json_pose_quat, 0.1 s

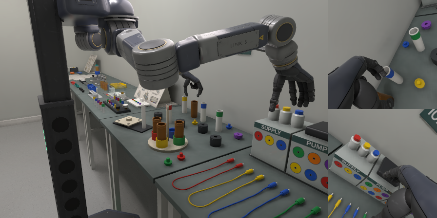R 451 -572 1063, 0 0 -100, 100 0 0, 96, tips 15 -12 123, 21 106 124, 4 106 125, -13 107 122, -28 104 102. L 615 84 946, -1 -1 -100, -81 58 0, 49, tips 15 -15 124, 24 -79 126, 6 -79 125, -10 -40 66, -21 -39 60. Base. Camera -179 -942 1245, 48 83 -29, 86 -51 -1
{"right": {"position": [0.451, -0.572, 1.063], "rotation": [0.000, -0.709, -0.705, 0.001], "gripper": 0.096, "thumb": [0.015, -0.012, 0.123], "index": [0.021, 0.106, 0.124], "middle": [0.004, 0.106, 0.125], "ring": [-0.013, 0.107, 0.122], "little": [-0.028, 0.104, 0.102]}, "left": {"position": [0.615, 0.084, 0.946], "rotation": [0.004, 0.458, -0.889, 0.003], "gripper": 0.049, "thumb": [0.015, -0.015, 0.124], "index": [0.024, -0.079, 0.126], "middle": [0.006, -0.079, 0.125], "ring": [-0.010, -0.040, 0.066], "little": [-0.021, -0.039, 0.060]}, "base": [0.000, 0.000, 0.000]}

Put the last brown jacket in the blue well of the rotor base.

{"left": {"position": [0.651, 0.117, 0.931], "rotation": [0.000, 0.446, -0.895, 0.001], "thumb": [0.015, -0.014, 0.124]}}
